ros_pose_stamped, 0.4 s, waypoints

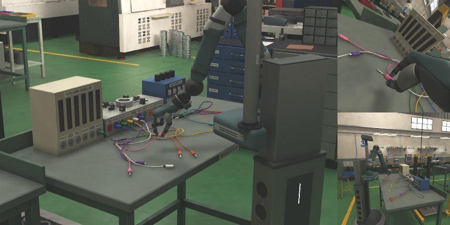R 292 342 84, 3 12 -99, 65 76 11, 2, tips 16 34 123, 16 56 125, 7 45 63. Base. Camera -1449 1367 767, 82 -50 -28, -52 -85 0
pose: {position: {x: 0.2924, y: 0.3417, z: 0.0840}, orientation: {x: -0.344, y: -0.937, z: -0.060, w: 0.008}}
gripper: {position: 0.0018}
thumb: {thumb_x: 0.0156, thumb_y: 0.0337, thumb_z: 0.1233}
index: {index_x: 0.0163, index_y: 0.0562, index_z: 0.1251}
middle: {middle_x: 0.0067, middle_y: 0.0447, middle_z: 0.0631}
base: {forward: 0.0000, left: 0.0000, turn_left: 0.000}

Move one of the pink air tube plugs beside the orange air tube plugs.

pose: {position: {x: 0.2989, y: 0.3311, z: 0.0373}, orientation: {x: -0.353, y: -0.934, z: -0.059, w: 0.003}}
gripper: {position: 0.0001}
thumb: {thumb_x: 0.0172, thumb_y: 0.0452, thumb_z: 0.1195}
index: {index_x: 0.0179, index_y: 0.0443, index_z: 0.1214}
middle: {middle_x: 0.0067, middle_y: 0.0448, middle_z: 0.0630}
